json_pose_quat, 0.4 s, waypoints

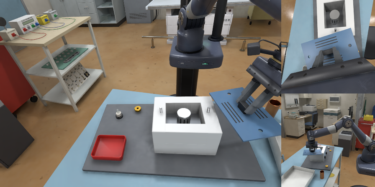R 635 158 991, 15 -41 -90, -94 -34 0, 31. Base. Camera 1026 -7 1345, -73 -25 -63, -23 97 -12
{"arm": {"position": [0.635, 0.158, 0.991], "rotation": [0.129, 0.799, -0.559, 0.181], "gripper": 0.031}, "base": [0.000, 0.000, 0.000]}

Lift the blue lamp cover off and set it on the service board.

{"arm": {"position": [0.635, 0.167, 0.894], "rotation": [0.149, 0.730, -0.646, 0.167], "gripper": 0.020}}
